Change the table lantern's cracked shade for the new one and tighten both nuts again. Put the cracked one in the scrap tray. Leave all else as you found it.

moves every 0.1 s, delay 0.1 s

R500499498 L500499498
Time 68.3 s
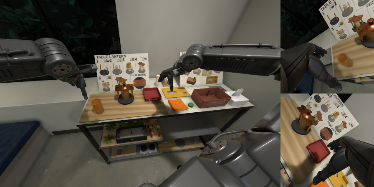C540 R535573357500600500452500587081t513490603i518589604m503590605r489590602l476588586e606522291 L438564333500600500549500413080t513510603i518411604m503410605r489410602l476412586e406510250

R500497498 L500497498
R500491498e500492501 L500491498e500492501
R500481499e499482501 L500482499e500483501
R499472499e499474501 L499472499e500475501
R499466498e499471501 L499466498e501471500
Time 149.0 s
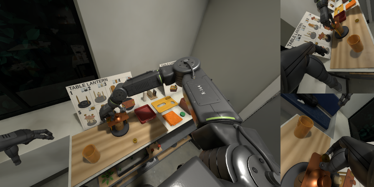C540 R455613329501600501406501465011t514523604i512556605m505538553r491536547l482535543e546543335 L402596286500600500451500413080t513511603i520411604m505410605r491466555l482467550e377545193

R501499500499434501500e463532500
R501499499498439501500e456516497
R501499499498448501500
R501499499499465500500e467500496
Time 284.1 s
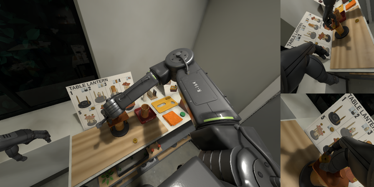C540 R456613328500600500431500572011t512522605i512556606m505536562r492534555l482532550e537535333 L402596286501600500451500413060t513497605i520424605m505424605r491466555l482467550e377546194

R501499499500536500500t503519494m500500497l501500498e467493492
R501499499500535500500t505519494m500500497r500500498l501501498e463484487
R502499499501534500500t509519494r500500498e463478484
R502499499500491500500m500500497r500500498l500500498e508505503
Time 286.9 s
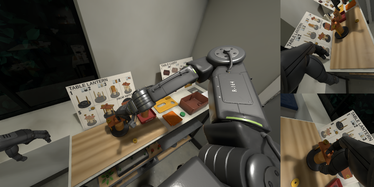C540 R483602317500600500407500536022t512515604i513563606m506537562r492534554l482533549e570531328 L402596286501600500451500413060t513497605i520424605m505424605r491466555l482467550e377546194

R530557487500456500500e534555491
R515567493500460500500e507546502
R506565497500466500500e489534509
R502554498500473500500e484523511
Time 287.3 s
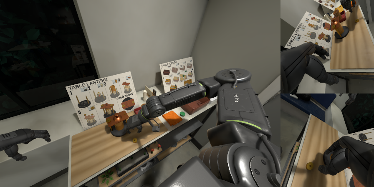C540 R492619313500600500401500489022t512515604i513563606m506537562r492534555l482533550e585549324 L402595286501600500451500413060t513497605i520424605m505424605r491466555l482467550e377546194

R502539499500481500500e484515509
R502522499501489500500e490507506
R502510499
R501503499
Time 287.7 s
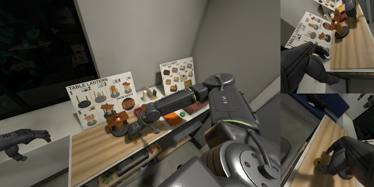C540 R493632312500600500405500468022t512515604i513563606m506537562r492534555l482533550e581555327 L402596286501600500451500413060t513497605i520424605m505424605r491466555l482467550e377546194

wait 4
R500499499
hold
hold
hold
R500509499499500500500t500501500i500498499
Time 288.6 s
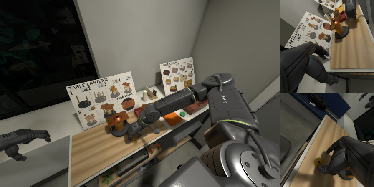C540 R493632312500600501405500467022t512515604i513563606m506537562r492534555l482533550e580555327 L402596286501600500451500413060t513497605i520424605m505424605r491466555l482467550e377546194

R500517500t501506500i501493499m500500499r499500499l500500499
R500520500t500501500i500499500m499500500r499500500l500500501e496514502
R501517499t500506499i500494499l500500499e497516500
R501513499t500498500i499503500m500500501r500500501l500500501
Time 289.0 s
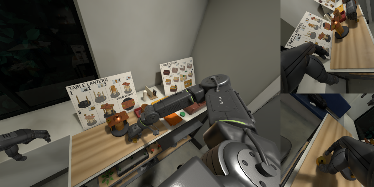C540 R492637313500600500405500467017t513518604i513560605m505537562r491534555l482533550e579557328 L402596286501600500451500413060t513497605i520424605m505424605r491466555l482467550e377546194

R501510499
R501507499
hold
hold
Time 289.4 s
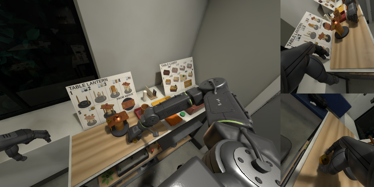C540 R492641313500600500405500467019t513517604i512562605m505537563r491534556l482533551e578561328 L402596286501600500451500413060t513497605i520424605m505424605r491466555l482467550e377546194

Rl500500499
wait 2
Rt500505500i500496500
hold
Ri500496500
Rt500504500i500496500
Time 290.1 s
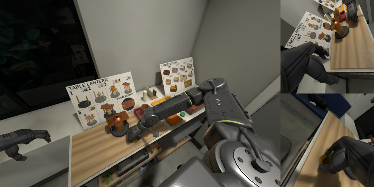C540 R493641313500600500405500467015t513520604i512559605m505537563r491534556l482533550e578561328 L402596286501600500451500413060t513497605i520424605m505424605r491466555l482467550e377546194

Ri500496500
Rt500499500i500496500
Rt500504499i501496499m500500499r500500499
Rt501510497i502491497m500500497r500500498l501501498
Rt501516496i502487496r500500497
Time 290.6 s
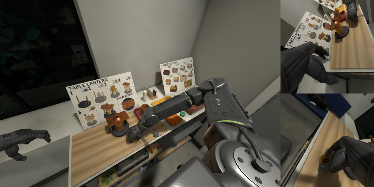C540 R493641313500600500405500467013t513521604i513556605m505537562r491534556l482533550e578561328 L402596286501600500451500413060t513497605i520424605m505424605r491466555l482467550e377546194

Rm500500497l501500498
R500494499500498501500m500500497r500500498l500500498
R500484499500495501500i502487496r500500498
R500468500500490500500m500500497r500500498l500500498
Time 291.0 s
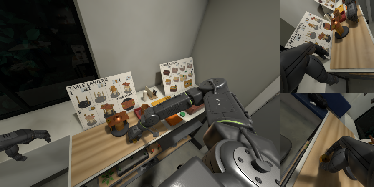C540 R493641312500600500406500467010t513523604i513556605m506537558r492534553l482533547e578561328 L402596286501600500451500413060t513497605i520424605m505424605r491466555l482467550e377546194

R501450500500485500500
R501435499500479500500m500500497r500500498l500501498
R500425499500475500500
R496424507500472500500t502513496m500500498r500501498l500501498e491474503
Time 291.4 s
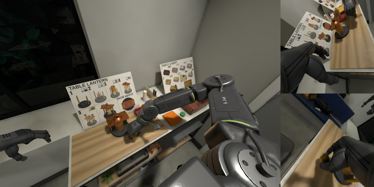C540 R493627313500600500411500454010t513523604i513556605m506537555r492534550l482534545e581556327 L402596286501600500451500413060t513497605i520424605m505424605r491466555l482467550e377546194

R489430521500468500500
R479445538499467500500
R469465554499468500500m500501499r500501499
R464485561499470500500e432499522
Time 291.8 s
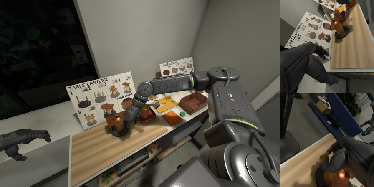C540 R490605319500600501431501428010t513523604i513556605m506537553r492534549l482535543e576548329 L402596286501600500451500413060t513497605i520424605m505424605r491466555l482467550e377546194

R464502562499471500500e423502519
R472515549500474500500e431500512
R483524530501479500500r500501499e446501507
R493524513501486500500e466501503
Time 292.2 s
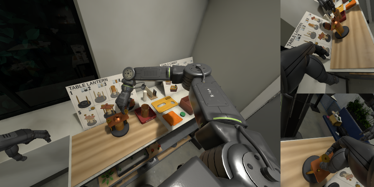C540 R479603338500600498458499409011t513523604i513556605m506538552r492535548l482535543e554548335 L402596286501600500451500413060t513497605i520424605m505424605r491466555l482467550e377546193

R499517504
hold
hold
R501500500501500500500
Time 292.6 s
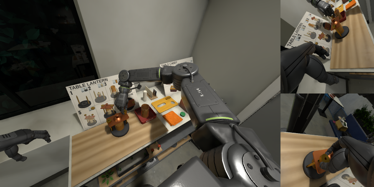C540 R477609341500600499470499405011t513523604i513556605m506538552r492536547l482535543e547548336 L402596286501600500451500413060t513497605i520424605m505424605r491466555l482467550e377546193

hold
R500500499
R501501498501500501500
R502503497
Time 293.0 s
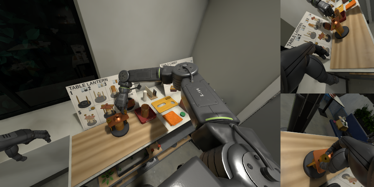C540 R477610342500600500470500405011t513523604i513556605m506538552r492536547l482535543e546548336 L402596286501600500451500413060t513497605i520424605m505424605r491466555l482467550e377546193

R502505497
R502506498
R501506499
R501506499
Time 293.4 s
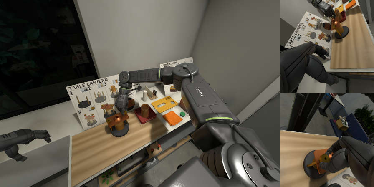C540 R477611341499600500470500405011t513524604i513556605m506538552r492536547l482535543e547549336 L402596286501600500451500413060t513497605i520424605m505424605r491466555l482467550e377546193

R501504499
hold
R501499499
hold
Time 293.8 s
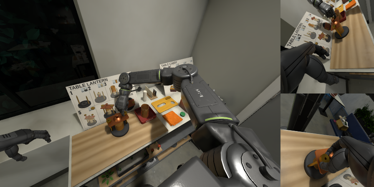C540 R477612341499600500470500405011t514523604i513556605m506538552r492536547l482535543e547550336 L402596286501600500451500413060t513497605i520424605m505424605r491466555l482467550e377546194

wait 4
R501500500500509500500
R502500500500520500500
R502500500500538499500
R502500500500551500500e540491494
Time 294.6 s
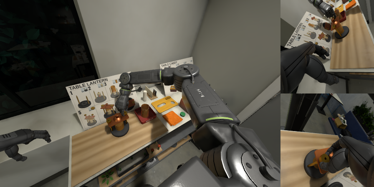C540 R477612341500600500462500407011t514523604i513556605m506538552r492536547l482535543e549550336 L402596286501600500451500413060t513497605i520424605m505424605r491466555l482467550e377546193

R502500500500561500500t500512497i501488497
R502500500500564501500e539476489
R502500500500564501500e530474489
R501500500500561501500
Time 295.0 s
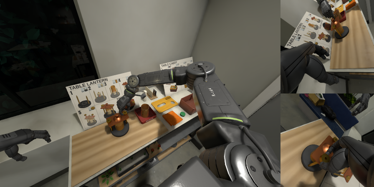C540 R477613341502600501416502446010t513524604i513557605m506538552r492536547l482535543e562545334 L402596286501600500451500413060t513497605i520424605m505424605r491466555l482467550e377546194

R501500500500556502500e503465491
R501500499500550502500e500477494
R501500498500546502500e506501498
R501500499500550501500e508524503
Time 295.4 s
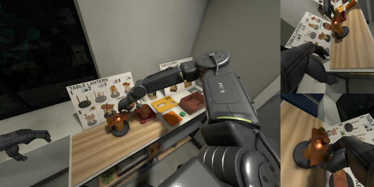C540 R477613342502600501400502508010t514524604i513557605m506538552r492536547l482535543e566535331 L402596286501600500451500413060t513497605i520424605m505424605r491466555l482467550e377546194

R501500500501557501500
R501499502502564501500
R501499501502567502500t503510497e467512511
R501500501502567501500e451497510
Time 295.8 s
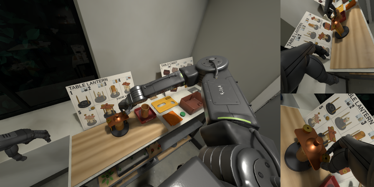C540 R477612341502600499422502563010t512524604i513557605m506538552r492536547l482535543e566541332 L402596286501600500451500413060t513497605i520424605m505424605r491466555l482467550e377546194

R501500500502567501500e433475504
R501500500501567500500e423459496
R501500500502567499500e416452486
R502500500501567498500e416452476
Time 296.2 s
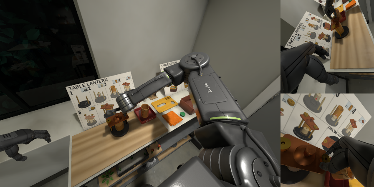C540 R477613341499600498486502599011t513523604i513556605m506538552r492536547l482535543e548536334 L402596286501600500451500413060t513497605i520424605m505424605r491466555l482467550e377546194

R502499500501567498500e419459469
R502499500501561498500e435473472
R502499499501552498500e450486477
R502499499501536499500
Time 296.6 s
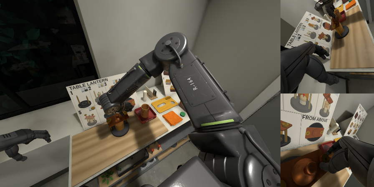C540 R477613341499600499556501583011t513523604i513555605m506538552r492536547l482535543e524522326 L402596286501600500451500413060t513497605i520424605m505424605r491466555l482467550e377546194

Re481498491
hold
hold
hold
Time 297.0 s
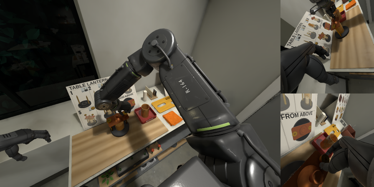C540 R478613341500600500578500562011t513523604i513555605m506538552r492536547l482535543e517521322 L402596286501600500451500413060t513497605i520424605m505424605r491466555l482467550e377546194

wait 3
R502500500
hold
R503500500
hold
hold
R502500500500494500500t501512497i502490497
R502500500500484500500t500506499i501496499
